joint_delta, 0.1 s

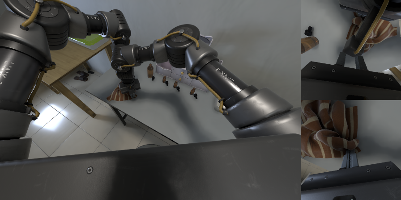R joints 93 -14 -109 71 -72 9 162, 501 77 15, 1 0 -100, 25 -97 0, 2. L joints 106 0 -128 64 -63 34 -10, 620 94 94, -5 -1 -100, -23 97 0, 26. Torso joints 623. Base. Head -5 58. Camera 118 -6 555, 53 -5 -85, -9 -100 0

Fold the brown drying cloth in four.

R497500499496501503496498 L500499499498500501499500 E500500
